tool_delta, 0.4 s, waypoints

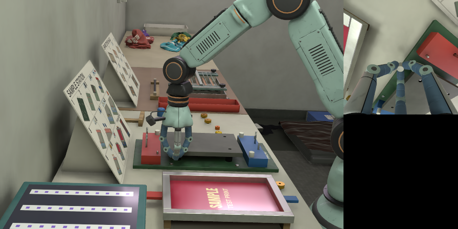R 34 502 1218, 0 100 0, -6 0 100, 9, tips 0 -13 146, 10 6 146, -11 6 146. Base. Camera 561, 1 30 95, 100 -5 0

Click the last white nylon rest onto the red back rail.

R547540477500500476497t500519489i478487484m523487483
